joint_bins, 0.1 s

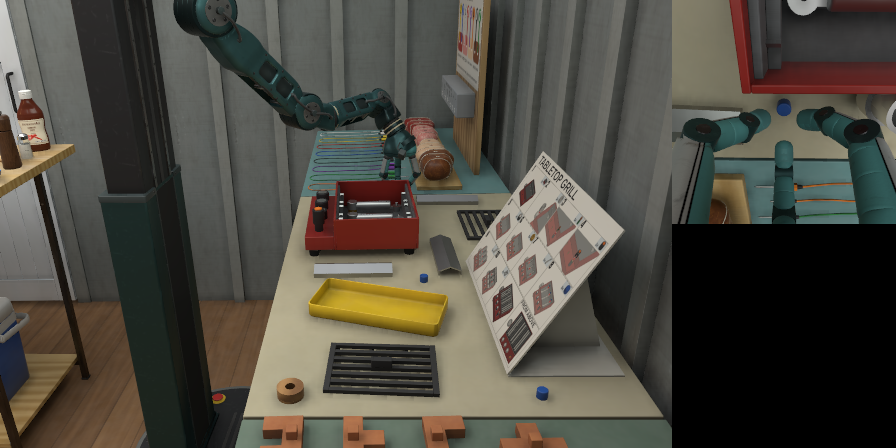R joints -46 37 55 -38 -80 -106, 489 328 62, 0 0 -100, -90 43 0, 28, tips 0 -23 153, 19 11 152, -19 11 153. Torso joints 792. Base. Camera 476 -1280 627, -10 92 -39, 100 9 -3

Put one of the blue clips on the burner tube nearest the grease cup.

128 129 122 127 132 131 49 128 128 128 128 128 128 128 128 128 128 128 128 128
